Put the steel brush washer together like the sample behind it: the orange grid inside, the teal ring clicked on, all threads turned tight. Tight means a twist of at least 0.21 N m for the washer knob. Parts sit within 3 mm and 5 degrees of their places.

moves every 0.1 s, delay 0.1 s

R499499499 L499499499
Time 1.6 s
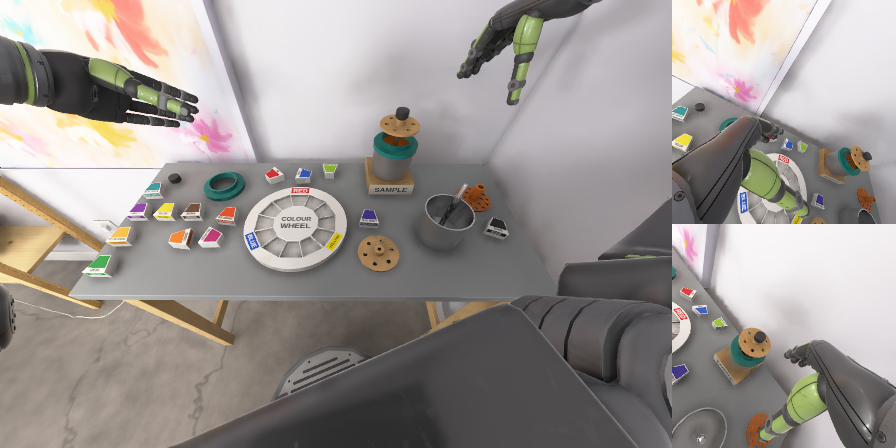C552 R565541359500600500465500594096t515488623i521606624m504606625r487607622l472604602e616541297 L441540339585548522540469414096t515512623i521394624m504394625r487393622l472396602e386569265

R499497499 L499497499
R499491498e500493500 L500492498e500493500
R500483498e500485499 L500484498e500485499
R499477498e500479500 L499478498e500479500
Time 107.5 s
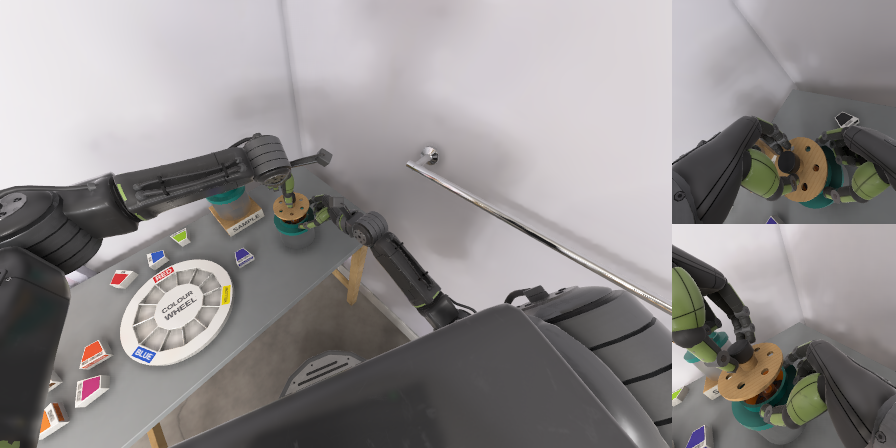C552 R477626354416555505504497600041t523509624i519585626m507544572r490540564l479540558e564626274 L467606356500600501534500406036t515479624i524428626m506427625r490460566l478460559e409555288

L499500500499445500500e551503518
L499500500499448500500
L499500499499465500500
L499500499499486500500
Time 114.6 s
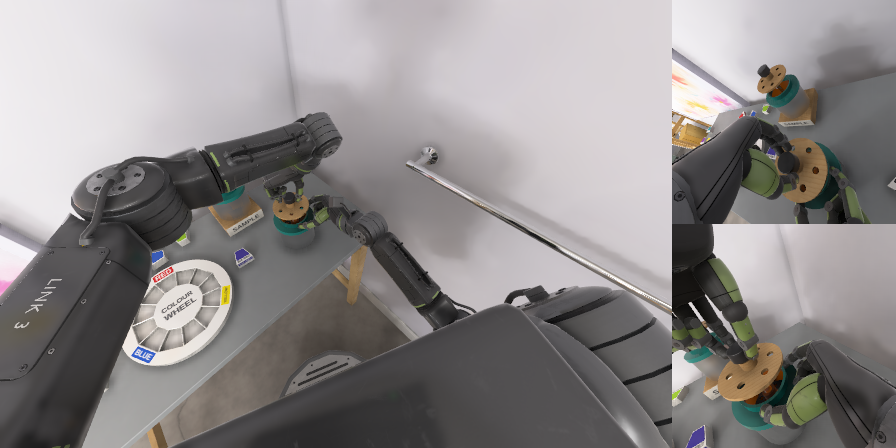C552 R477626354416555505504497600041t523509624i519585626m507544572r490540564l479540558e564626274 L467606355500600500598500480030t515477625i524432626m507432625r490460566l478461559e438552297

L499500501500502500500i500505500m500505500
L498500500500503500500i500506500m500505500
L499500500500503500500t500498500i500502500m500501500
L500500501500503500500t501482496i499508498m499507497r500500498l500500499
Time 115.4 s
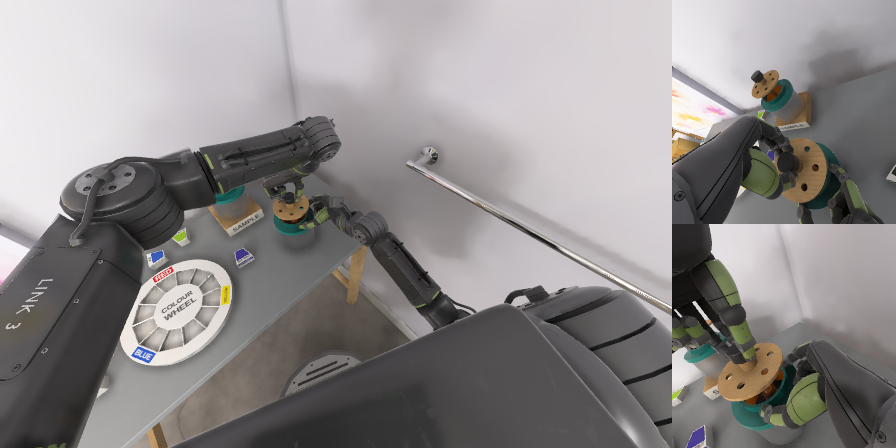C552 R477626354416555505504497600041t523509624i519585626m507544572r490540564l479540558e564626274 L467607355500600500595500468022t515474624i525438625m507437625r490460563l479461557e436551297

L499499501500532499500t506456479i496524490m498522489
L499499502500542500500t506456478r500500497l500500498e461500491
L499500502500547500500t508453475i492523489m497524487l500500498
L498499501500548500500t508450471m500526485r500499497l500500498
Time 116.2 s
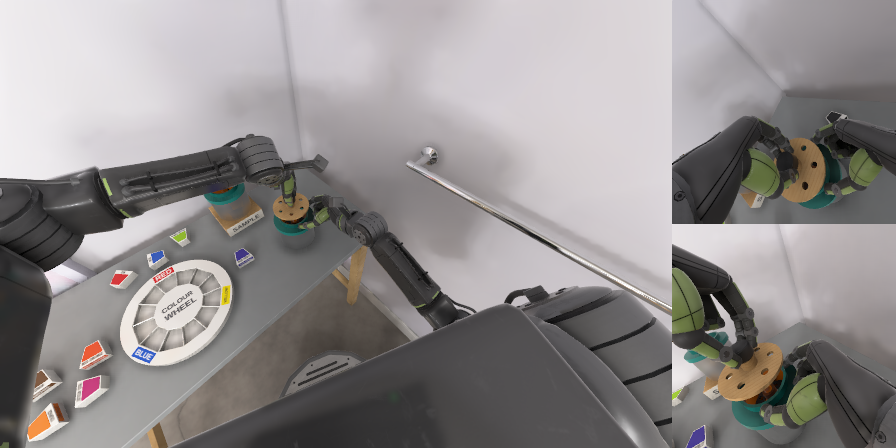C552 R477626354416555505504497600040t523509624i519585626m507544572r490540564l479540558e564626274 L468607356500600500500500400019t518472624i525439625m504438625r490459557l479459552e407551287

L498500502500543500500
L498500502500539499500t503452473r500498499
L498500502500532499500
L498500502500517500500
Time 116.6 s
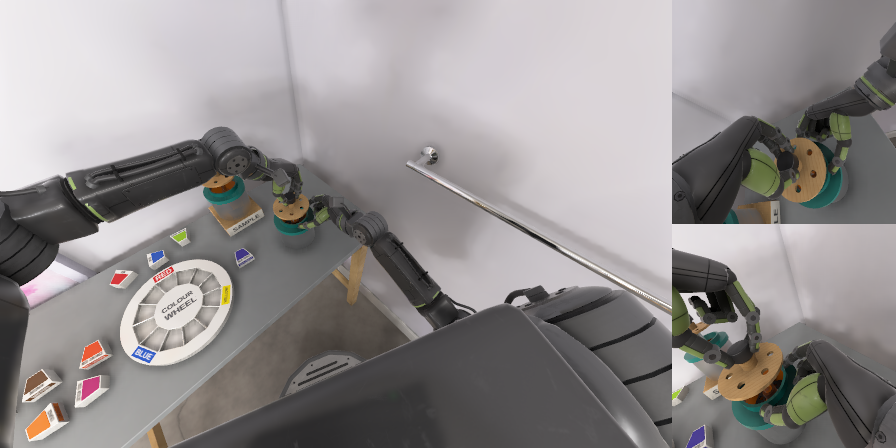C552 R477626354416555505504497600040t523509624i519585626m507544572r490540564l479540558e564626274 L468607356500600501443501418019t518473624i525439625m504438625r490457556l478458551e400553283

L498499502499505500500
hold
hold
L498500502499513500500t502452473i494528486
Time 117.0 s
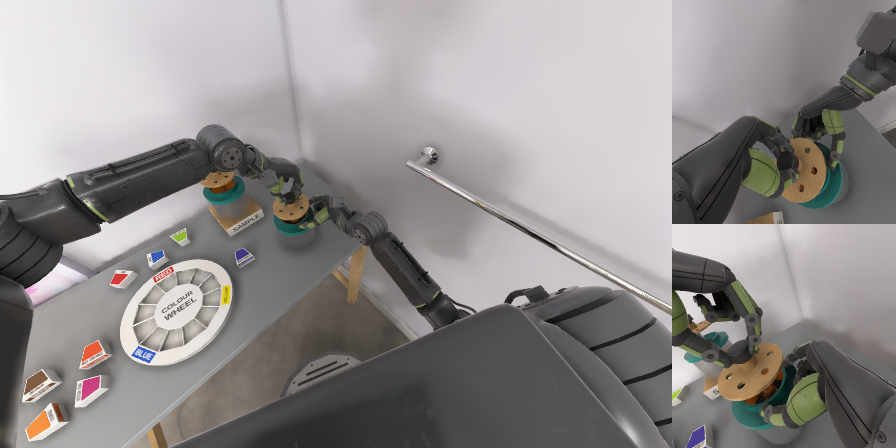C552 R477626354416555505504497600040t523509624i519585626m507544572r490540564l479540558e564626274 L468607355500600501435501424019t518473624i525439625m504438625r490457556l478458551e400554283

L498500502499526500500
L498500502499532500500
L499500502500530500500
L499499502500520500500t501452473
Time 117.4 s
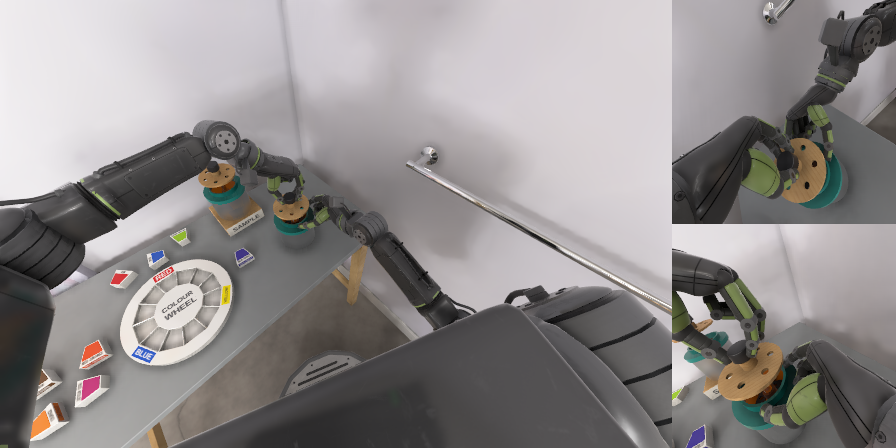C552 R477626354416555505504497600040t523509624i519585626m507544572r490540564l479540558e564626274 L468607355501600501410501457019t518473624i525439625m504438625r490457556l478458551e404560285

hold
hold
L499499502
L499499502499502501500
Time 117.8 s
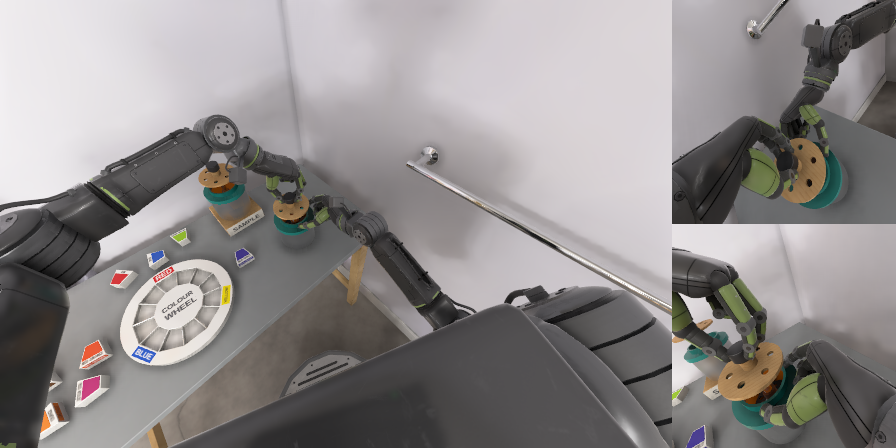C552 R477626354417555505504497600040t523509624i519585626m507544572r490540564l479540558e564626274 L468607355501600501407501463019t517473624i525439625m504437625r490457556l478458551e405560286

L499499502499513501500
L499499502499525501500
L499499502499531500500e532498516
L499499502500531500500
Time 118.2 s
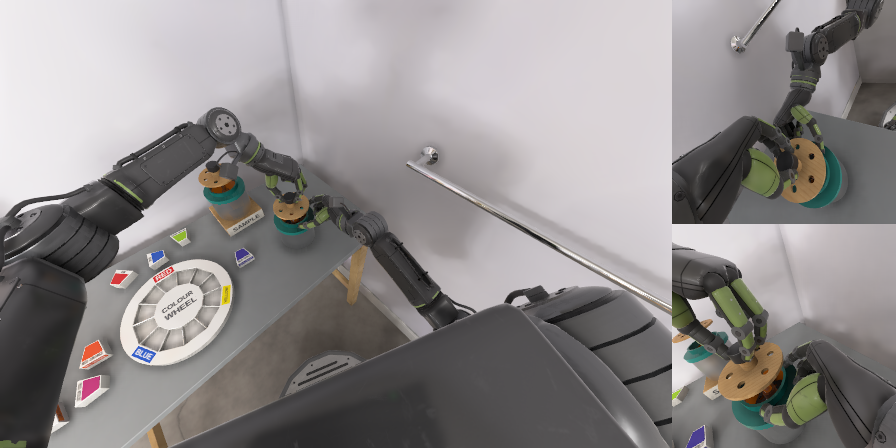C552 R477626354417555505504497600040t523509624i519585626m507544572r490540564l479540558e564626274 L468607355500600500401500487019t516473624i525439625m504437625r490457556l478458551e410561288

L500499502500520500500t501453474
hold
L500499501
hold
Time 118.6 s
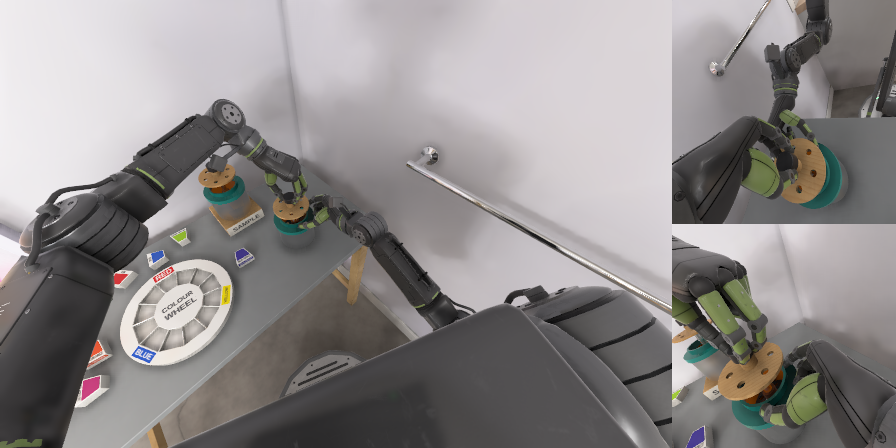C552 R477626354417555506505497600040t523509624i519586626m507544572r490540564l479540558e564626274 L468607355501600501401501511019t516473624i525439625m504437625r490457556l478458551e419560292

hold
L500499502499499501500t500462483i495521490m501523488
L500499502500498501500t499486496i498507497m501508497
L500499502500496501500t500501500i500499500m501499500
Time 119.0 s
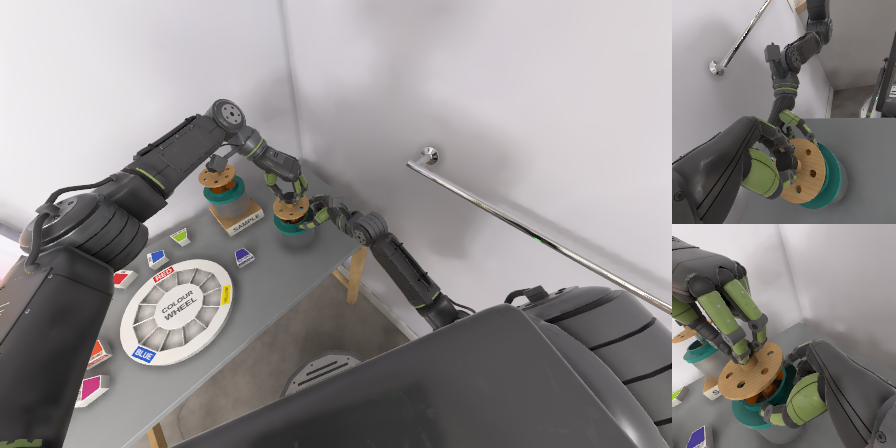C552 R477626354417555506505497600040t523510624i519586626m507544572r490540564l479540558e564626274 L468607355501600500400501510019t514473624i525440625m502437625r490457556l478458551e419560292

L500499502500490500500t501503499i500496500m502496500
L500500503499474500500t500505500i500495501m501495500e474499489
L499500502499458500500t500507500i499490500m501490500r500502504l500501504
L499499500500455500500i499490500m502493500l500501503
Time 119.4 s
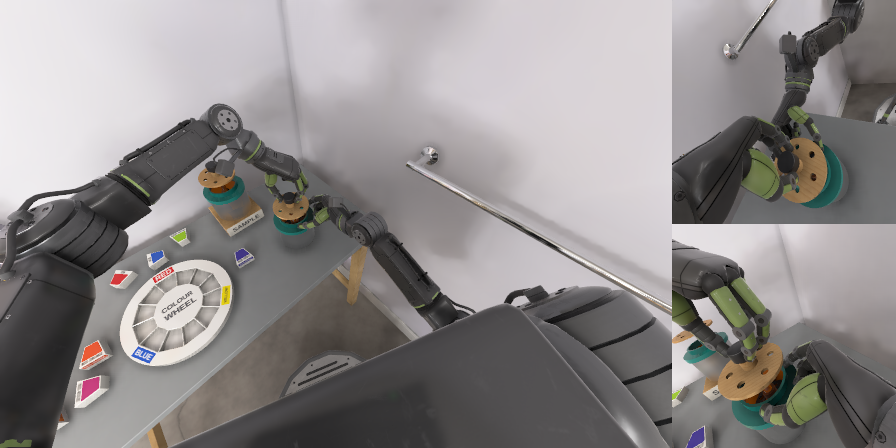C552 R477626354416555506505497600040t523509624i519585626m507544572r490540564l479540558e564626273 L468607356500600500403500474032t515478624i526433626m504431625r490457556l478459551e409560287

L500499499500458499500t500501501i498494500m502497500r500502507l501502506
L500500500500460499500i499499500r500500504l500500503e483481491
L500500501500462499500t500497500r500500504l500500503
Re500501499 L500500500500463499500r500500502l500500502e497494498
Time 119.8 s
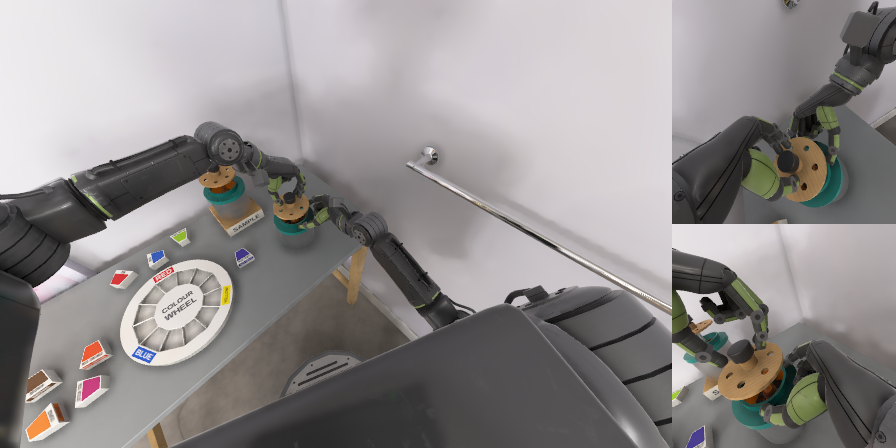C552 R477626354417555506504497600040t523509624i519586626m507544572r490540564l479540558e564626273 L468607356500600500430500429038t515480625i524427625m506427625r490459563l478460556e401555283

L500500500499461500500r500500502e501505500
L499500501499459500500r500500502
L499499502500456500500l501500501
L499499502500453500500r500501501
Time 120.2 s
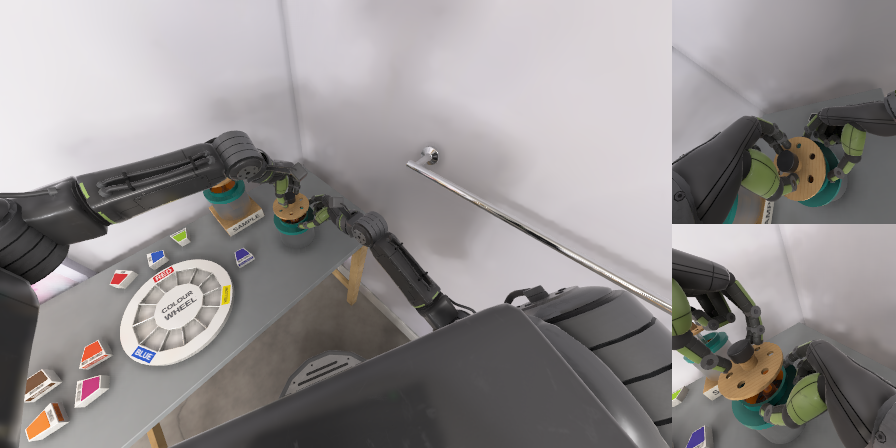C552 R477626354417555506505497600040t523509624i519586626m507544572r490540564l479540558e564626274 L468607356500600500481500402036t515478624i524427625m506428625r490459565l478460558e402554284

L499499501500450500500
L499499501500448500500l500501501e539500519
L499500500500454501500
L499500500500473501500
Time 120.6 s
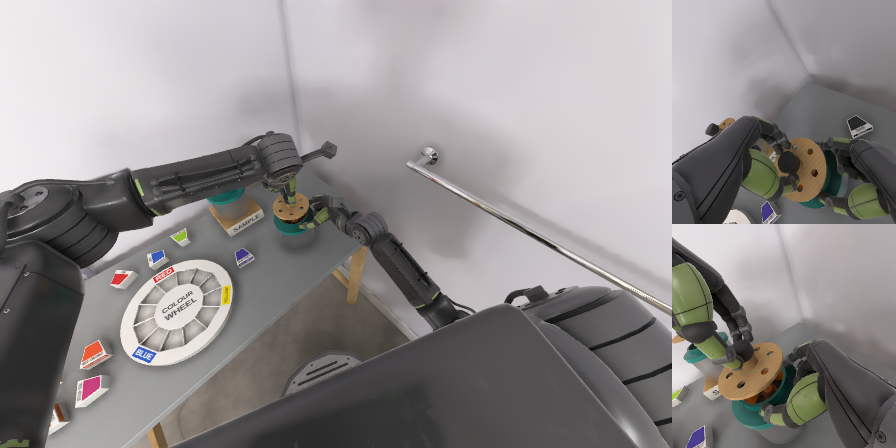C552 R477627354417555506504497600040t523509624i519586626m507544572r490540564l479540558e564627273 L467607356501600501551500414036t515478624i524427625m506428625r490460566l479461559e414554290

hold
hold
hold
hold
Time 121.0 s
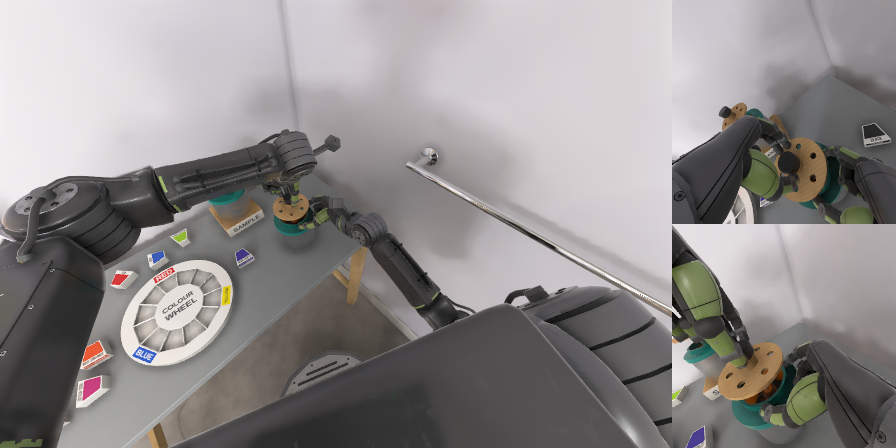C552 R477627354416555506504497600040t523509624i519586626m507544572r490540564l479540558e564626273 L467607356500600500564500423036t515478624i524427625m506428625r490460566l479461560e420555293

Lt500499500i500502500m500502500
L498500501500502500500t500496500i500505500m500505500
Lm500505500
L498500500500502500500t500499500i500505500m500505500
L499500500500503500500t500501500i500505500m500505500
